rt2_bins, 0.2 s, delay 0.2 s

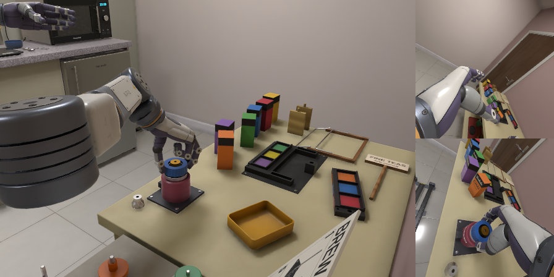R 547 -403 89, -1 0 -100, 90 -43 0, 49, tips 14 14 124, 24 79 125, 6 78 125, -10 41 57, -21 41 52. L 587 48 386, 28 -94 -17, -96 -27 -6, 96, tips 15 12 123, 21 -106 124, 4 -106 125, -13 -107 122, -28 -104 102. Camera 30 -847 471, 75 51 -42, 57 -82 2

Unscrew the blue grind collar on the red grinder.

0 129 127 128 127 128 190 165 128 128 128 128 128 128 128 128 128 128 128 128 128 128 128 128 128 128 128 128 128 0 128 128 128 128 128 128 128 128 128 128 128 128 128 128 128
